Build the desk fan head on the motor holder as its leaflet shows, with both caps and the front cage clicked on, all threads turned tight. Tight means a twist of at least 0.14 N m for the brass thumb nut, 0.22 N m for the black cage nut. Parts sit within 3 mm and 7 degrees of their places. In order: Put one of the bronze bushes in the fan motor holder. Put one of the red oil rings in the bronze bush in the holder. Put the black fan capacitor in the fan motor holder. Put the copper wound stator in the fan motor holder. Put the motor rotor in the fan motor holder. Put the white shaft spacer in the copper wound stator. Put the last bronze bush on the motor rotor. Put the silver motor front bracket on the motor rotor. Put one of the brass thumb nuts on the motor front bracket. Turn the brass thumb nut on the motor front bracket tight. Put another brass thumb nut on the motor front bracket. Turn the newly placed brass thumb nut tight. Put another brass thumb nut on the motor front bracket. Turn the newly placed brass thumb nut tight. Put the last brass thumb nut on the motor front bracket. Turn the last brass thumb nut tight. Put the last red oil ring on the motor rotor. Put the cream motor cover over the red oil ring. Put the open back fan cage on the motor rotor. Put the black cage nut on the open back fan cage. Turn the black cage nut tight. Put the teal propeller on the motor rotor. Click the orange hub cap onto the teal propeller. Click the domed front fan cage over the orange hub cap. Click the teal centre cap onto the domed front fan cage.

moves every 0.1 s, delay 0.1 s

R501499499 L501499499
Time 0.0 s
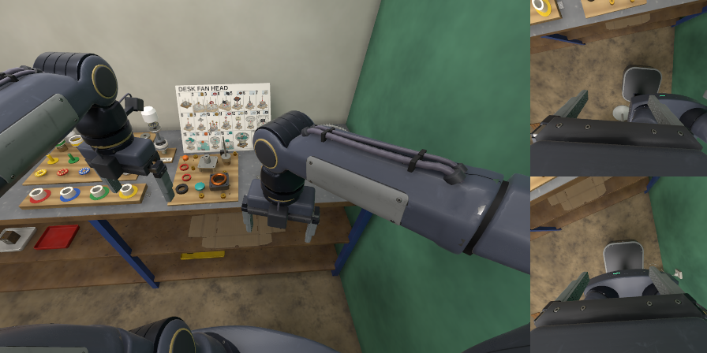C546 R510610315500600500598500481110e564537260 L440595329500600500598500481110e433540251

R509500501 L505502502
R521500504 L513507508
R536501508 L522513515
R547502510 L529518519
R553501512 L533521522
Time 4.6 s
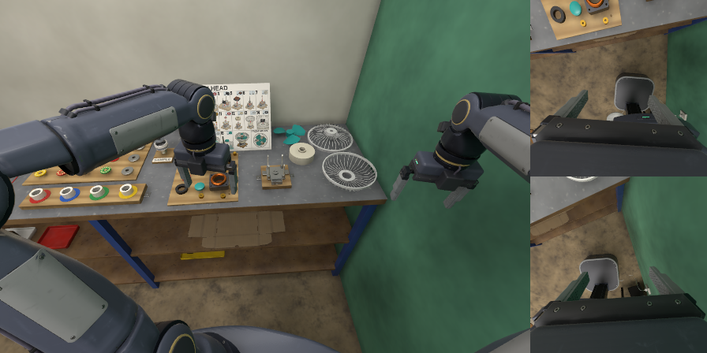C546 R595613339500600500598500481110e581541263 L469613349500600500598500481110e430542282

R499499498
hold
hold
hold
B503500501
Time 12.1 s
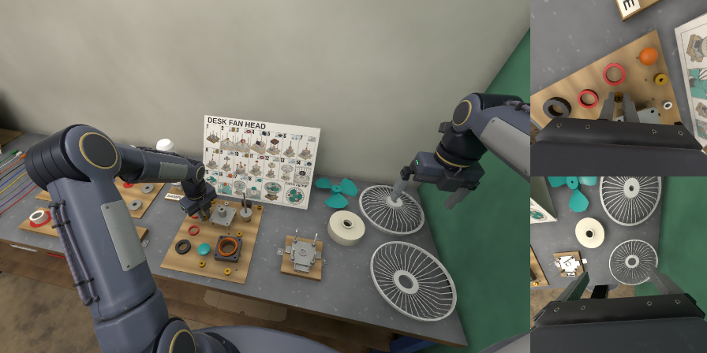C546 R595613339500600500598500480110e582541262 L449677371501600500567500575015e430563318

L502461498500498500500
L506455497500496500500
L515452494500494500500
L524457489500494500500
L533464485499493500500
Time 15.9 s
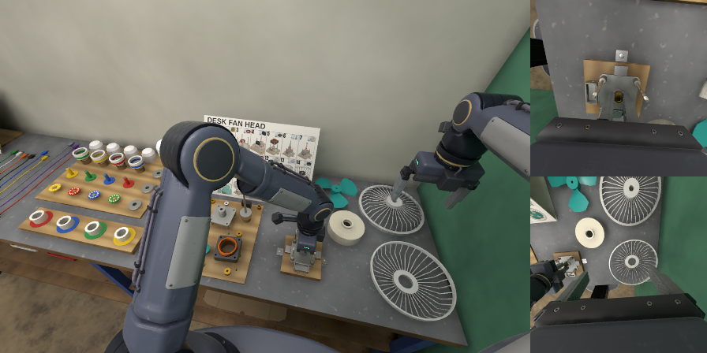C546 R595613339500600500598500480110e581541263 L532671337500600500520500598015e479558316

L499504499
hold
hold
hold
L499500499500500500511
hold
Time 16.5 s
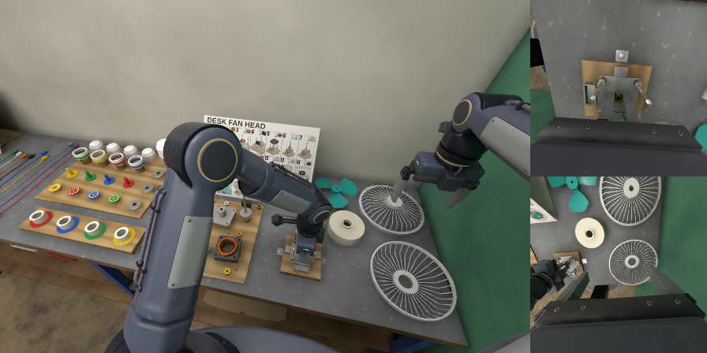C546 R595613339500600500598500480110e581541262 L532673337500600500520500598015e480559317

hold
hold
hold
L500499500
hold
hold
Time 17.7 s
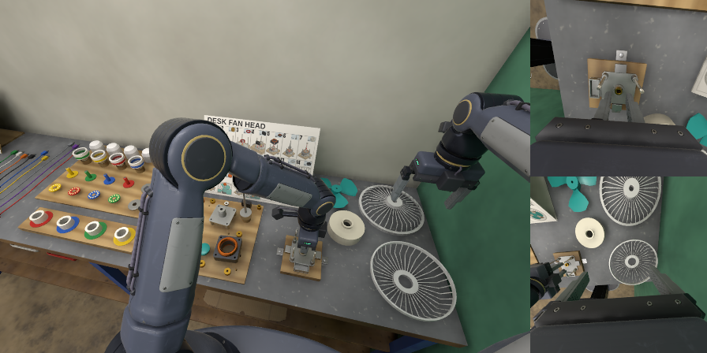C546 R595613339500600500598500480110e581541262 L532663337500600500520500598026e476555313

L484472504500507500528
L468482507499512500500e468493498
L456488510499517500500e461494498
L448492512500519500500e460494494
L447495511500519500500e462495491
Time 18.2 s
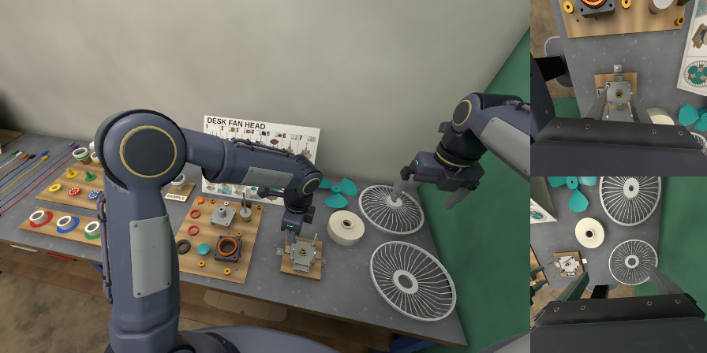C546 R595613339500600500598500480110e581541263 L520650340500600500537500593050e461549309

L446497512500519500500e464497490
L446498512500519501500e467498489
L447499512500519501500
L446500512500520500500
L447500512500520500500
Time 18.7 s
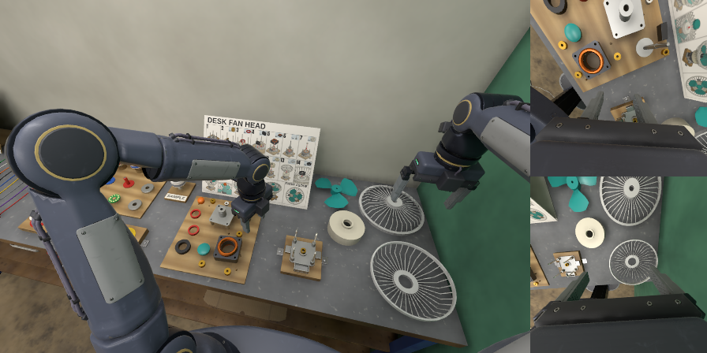C546 R595613339500600500598500480110e581541263 L492648347500600500567500574054e442547303

L448501511500519500500
L448504511500520501500
L448507512501520501500
L449511512501519500500
L450516511500519500500
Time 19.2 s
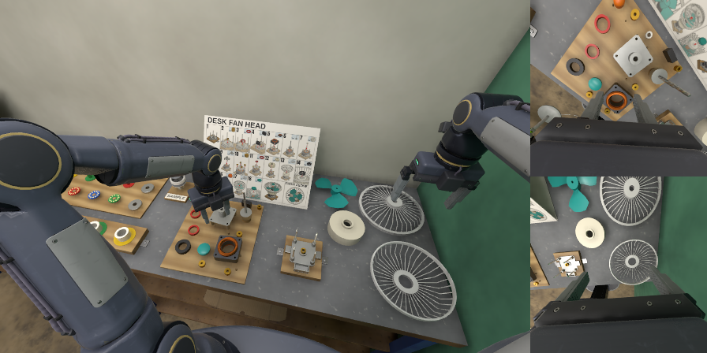C546 R595613339500600500598500480110e582541263 L464650353500600500589500545054e431547297

L454524510500520500500
L460531509500520501500
L474535505501517501500
L487534502501513500500e489517518
L496524500500508500500
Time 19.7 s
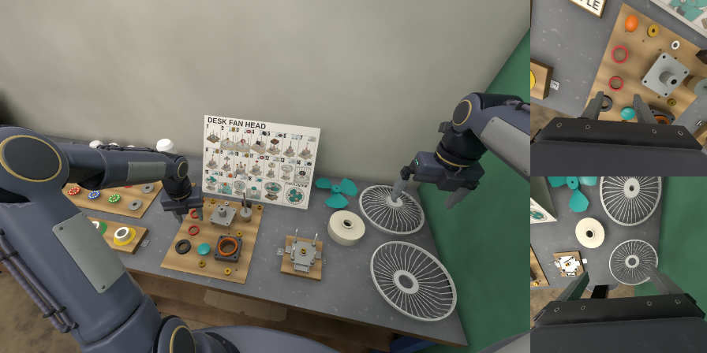C546 R595613339500600500598500480110e582541263 L442664358500600500599500513054e424553302

L499513500
hold
L500501499
hold
hold
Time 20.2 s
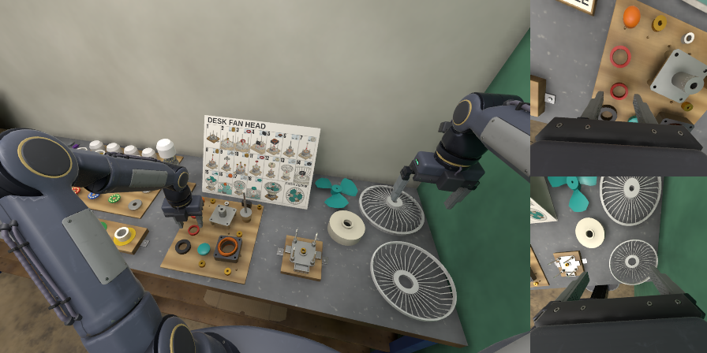C546 R595613339500600500598500480110e582541263 L441671358500600499600500505054e422557306

hold
hold
L501499499
hold
L501499498
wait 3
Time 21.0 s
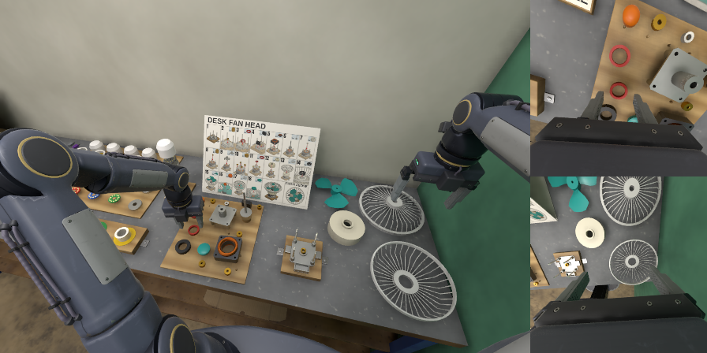C546 R595613339500600500598500480110e582541263 L441671358500600499600500506054e422557306

L500509500
L500518500
L500518499
L501511499
L501505499501500500500
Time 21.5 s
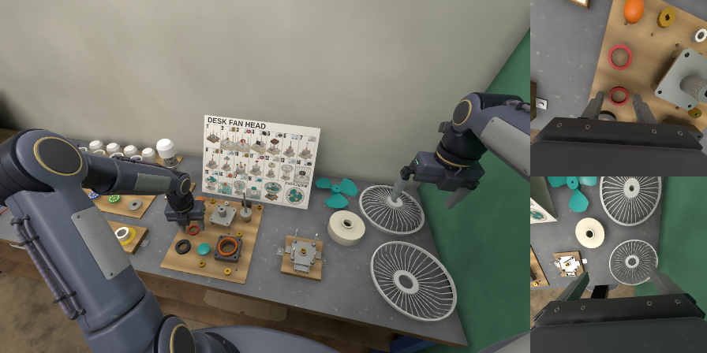C546 R595613339500600500598500480110e582541262 L441678358500600499600500506054e422560310

L500502499
hold
hold
L500499499500500500460
L500499499500500500460
L500499499500500500460
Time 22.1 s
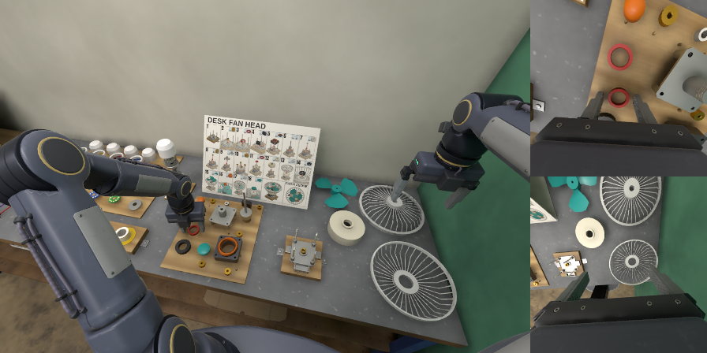C546 R595613339500600500598500480110e582541262 L441679358500600500600500506053e422561311

L500499499500500500460
L500499499500500500490
L500499499500500500490
L500499499500500500490
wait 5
L501486499
L502472499
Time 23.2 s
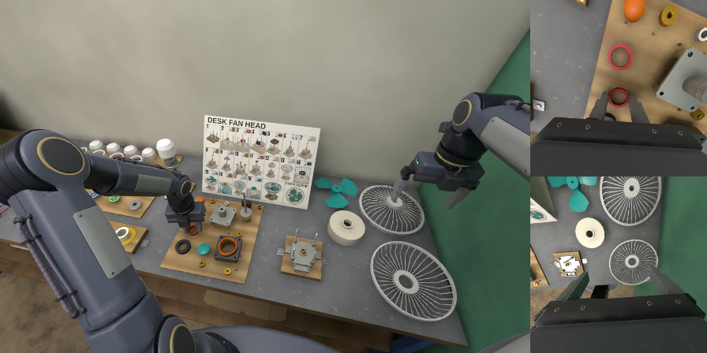C546 R595613339500600500598500480110e582541262 L441678358500600499600500506037e422561310

L506460498500502500500
L514453496500503500500
L525455493500504500500
L535461491500504500500
L543470489500504500500
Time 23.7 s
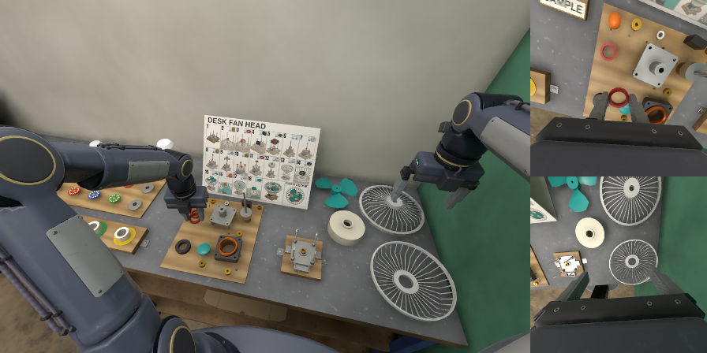C546 R595613339500600500598500480110e582541263 L449657357500600500600500501037e425551299

L547478488500503500500
L551485487500504500500
L551490487500504500500e511500510
L552494486499504500500
L551496487500503499500
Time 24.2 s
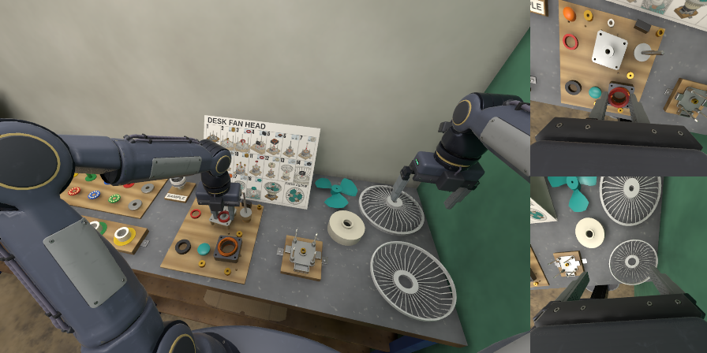C546 R595613339500600500598500480110e581541263 L475648351499600500600501494037e431548298

L553498486500504499500
L554499486500504499500
L552500487500504500500
L552501487500504500500
L552502486500504499490
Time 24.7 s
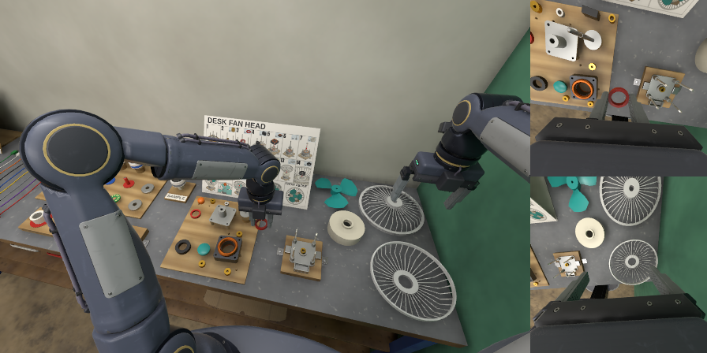C546 R595613339500600500598500480110e581541263 L503647344500600500599500487036e443550307

L552503486500503499490e532511518
L550506487500503500490e535513518
L547510488500504500500e536513516
L534515491
L519520494501502499500
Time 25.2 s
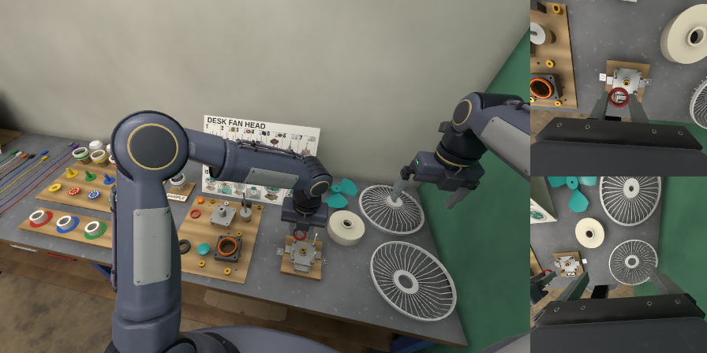C546 R595613339500600500598500480110e581541262 L529651338499600499598501481036e461555317

L507528498
L501533499
L499532499
L498528499
L499519499
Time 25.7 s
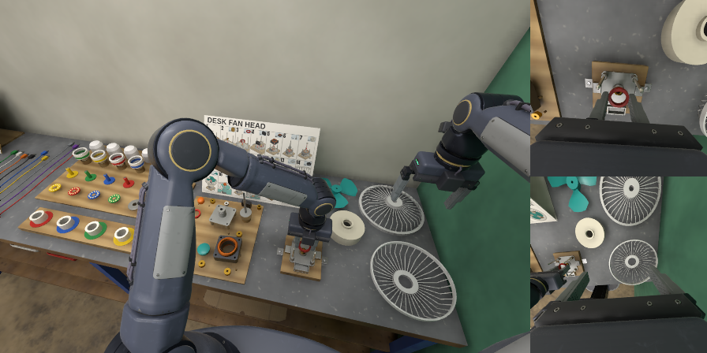C546 R595613339500600500598500480110e581541262 L532667337500600500598500480036e470561322

L499510499
L499504499
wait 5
L499500500
hold
hold
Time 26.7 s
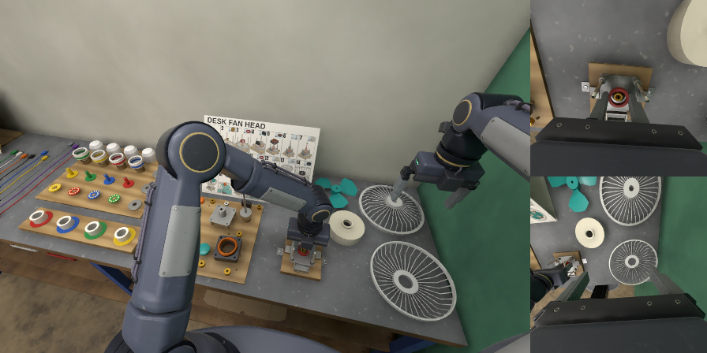C546 R595613339500600500598500480110e581541262 L532671337500600500598500480036e472564324

L499499499
hold
L499500499
L499502499
L499504499
L499504499
L499504499
L499504499
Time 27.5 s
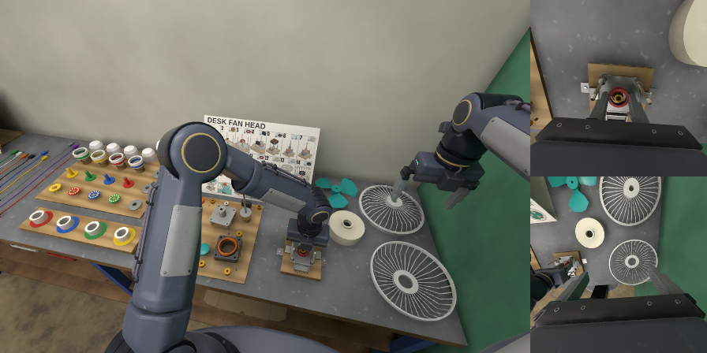C546 R595613339500600500598500480110e581541262 L532673337500600500598500480036e473564324

L499504499
hold
hold
hold
L499499499500500500510
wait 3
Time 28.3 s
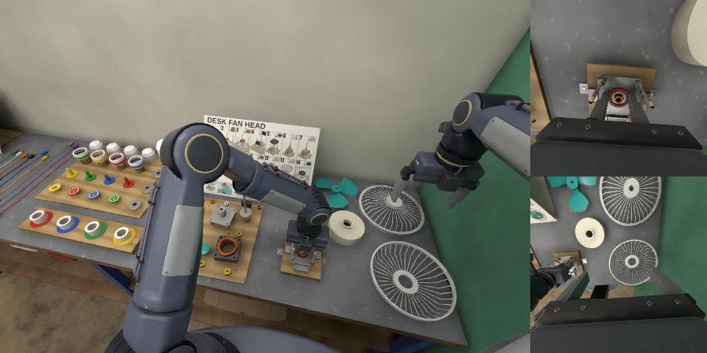C546 R595613339500600500598500480110e581541262 L532674337500600500598500480036e473565324

hold
hold
hold
hold
L500486500
L500471500e487490494
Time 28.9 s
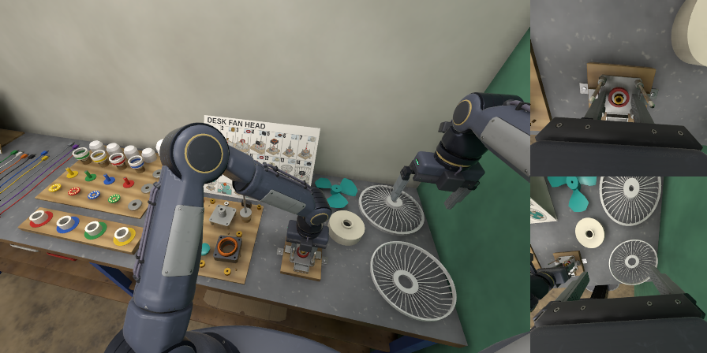C546 R595613339500600500598500480110e581541262 L532674337500600500598500480046e473565324

L499460499
L499455499500499500500
L499454500499495500500
L497454501498490500482
L493455505498485500500
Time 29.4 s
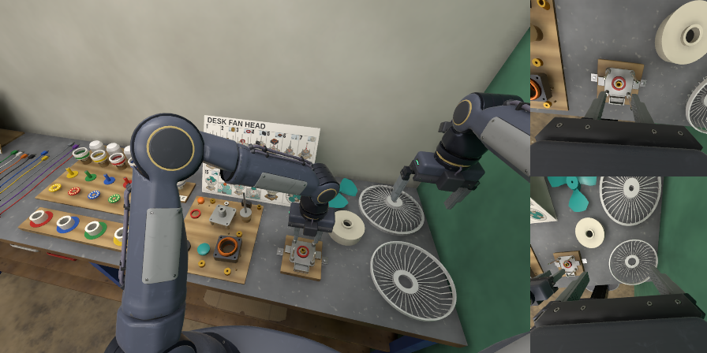C546 R595613339500600500598500480110e581541263 L532652337500600499599500484046e466557318

L487458511498482500500
L479471520498482500500
L472485527498482500500
L467494532498481500500e482503504
L466498533498481500500
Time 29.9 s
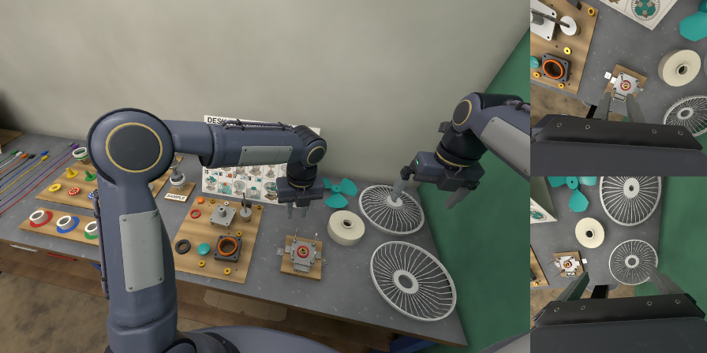C546 R595613339500600500598500480110e581541263 L522636347501600496599500517028e458552312

L466500533498481500500
L465500534498481500500
L466500533498481499500
L465500533499481499500
L466499533499481499500
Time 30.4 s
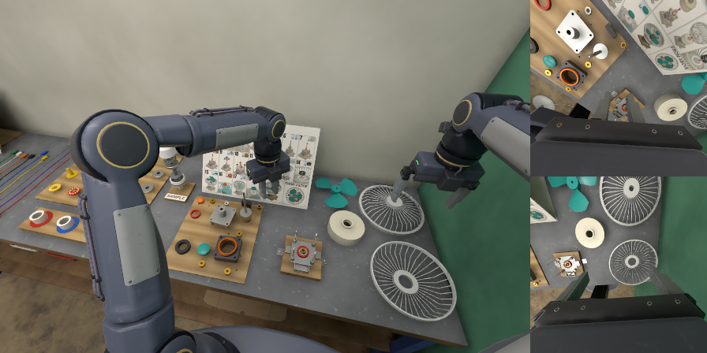C546 R595613339500600500598500480110e581541262 L504636365504600493587500550028e450554315

L466500533499481499500
L470505530499482499500
L474511527499483499500
L481523520499483499500
L486536514499482499500
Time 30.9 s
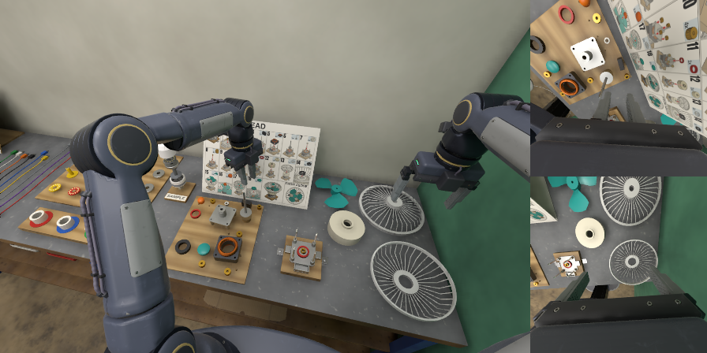C546 R595613339500600500598500480110e581541262 L488640381509599492565500576028e446559319

L491545508499482498500e495517515
L495546504499482498500e496517514
L498541502500484498500e499514512
L499535500500486499500e501512510
L500523500
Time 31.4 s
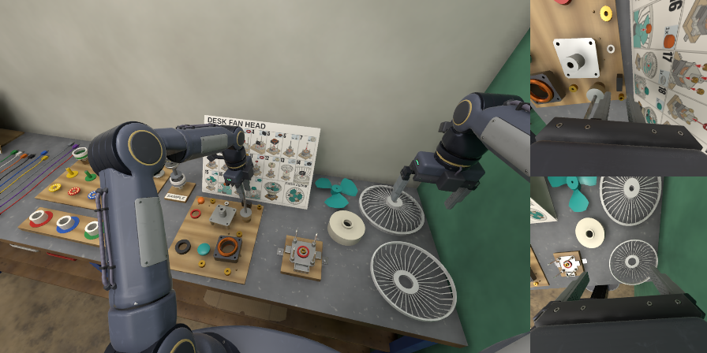C546 R595613339500600500598500480110e582541262 L485663385514599494538500593028e445567326

L500512499500498500500
L500505499
hold
hold
hold
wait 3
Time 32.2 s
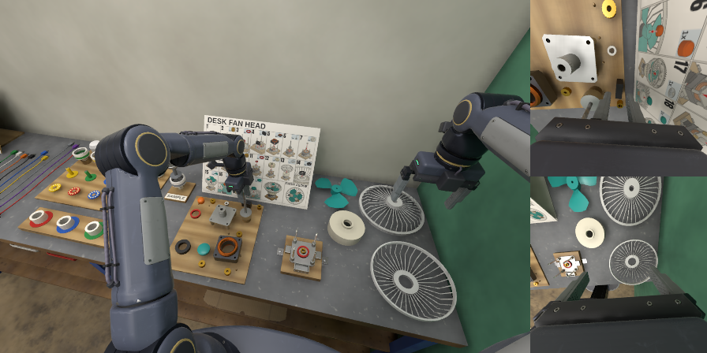C546 R595613339500600500598500480110e581541262 L485668385515599494534501594028e445569329

hold
L501509498
L501518498501499500500
L500519499
L500512500
L500506499
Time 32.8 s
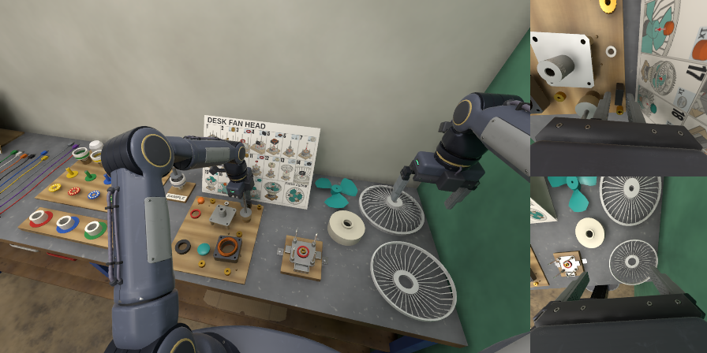C546 R595613339500600500598500480110e581541262 L485674385515599495533500594028e446572330

hold
hold
L500499499500500500472
hold
hold
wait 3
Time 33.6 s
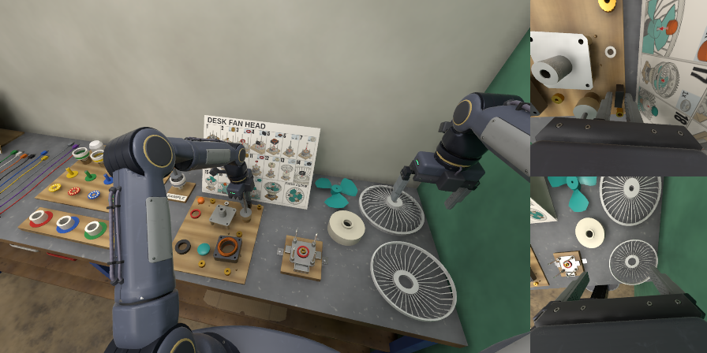C546 R595613339500600500598500480110e581541262 L485675385515599495533500594015e446572331

hold
hold
L499486499
L500471499
L502456497500499500500
L503449495
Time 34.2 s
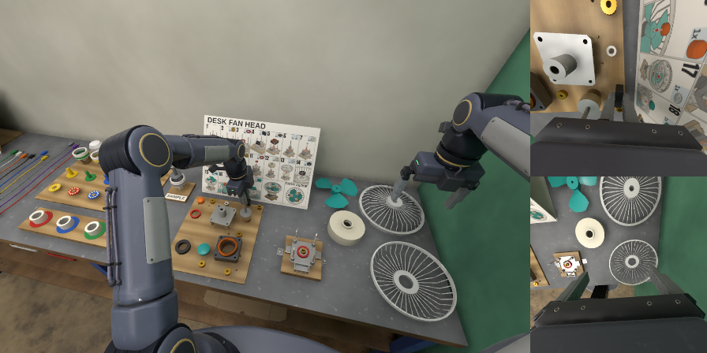C546 R595613339500600500598500480110e581541262 L485669385515599495533500594013e446569329

L505446492500498500500
L508447488500498500500e497479480
L512448482500498500500
L515452477
L520459471499498500500
